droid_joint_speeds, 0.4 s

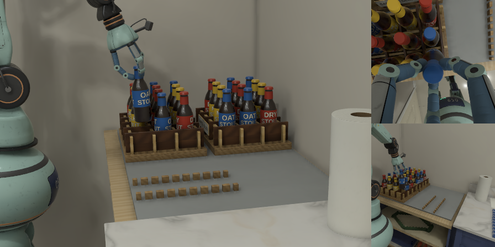R joints -13 -15 130 -12 41 149, 363 50 269, 37 -4 -93, -58 -79 -20, 20, tips 0 -18 146, 16 9 146, -15 9 146. Torso joints 317. Base. Camera 226 -1505 511, 17 95 -25, 98 -18 -3

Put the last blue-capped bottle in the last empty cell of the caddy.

[0.01, 0.04, 0.05, -0.02, -0.09, 0.02, 0.83, 0.000, 0.003, -0.003, -0.003, -0.002, -0.005, 0.003, -0.003, -0.005, 0.000, 0.000, 0.000, 0.000]
